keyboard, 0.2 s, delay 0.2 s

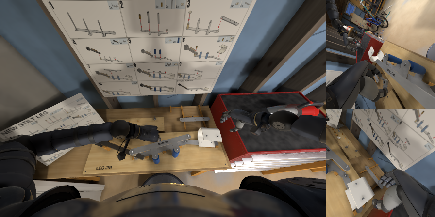R 347 526 276, -9 100 -2, -46 -3 89, 48, tips 15 15 124, 21 78 126, 4 78 125, -12 79 122, -28 81 110. L -53 579 226, 8 94 34, -99 3 15, 21, tips 15 -23 124, 15 -72 125, 6 -45 63, -10 -42 56, -22 -42 51. Base. Camera 777, 0 80 59, 100 0 0

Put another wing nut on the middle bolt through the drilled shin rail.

R> x1 L> d3 f14 s26 q3 x15
